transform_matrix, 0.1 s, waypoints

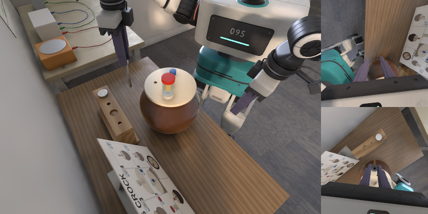R 408 -283 1078, 1 0 -100, -93 -36 0, 22. L 332 104 999, -3 -19 -98, 99 -17 0, 41. Base. Camera 749 75 1441, -51 -33 -80, -53 85 -1
right matrix: 0.358 -0.934 0.007 0.408 -0.934 -0.358 -0.005 -0.283 0.007 -0.004 -1.000 1.078; gripper: 0.022
left matrix: 0.169 0.985 -0.032 0.332 0.968 -0.172 -0.185 0.104 -0.188 0.001 -0.982 0.999; gripper: 0.041
base: 0.000 0.000 0.000

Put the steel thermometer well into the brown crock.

right matrix: 0.433 -0.901 0.001 0.389 -0.901 -0.433 0.001 -0.263 0.000 -0.002 -1.000 1.096; gripper: 0.000
left matrix: 0.170 0.985 -0.030 0.337 0.969 -0.173 -0.174 0.123 -0.177 0.001 -0.984 0.997
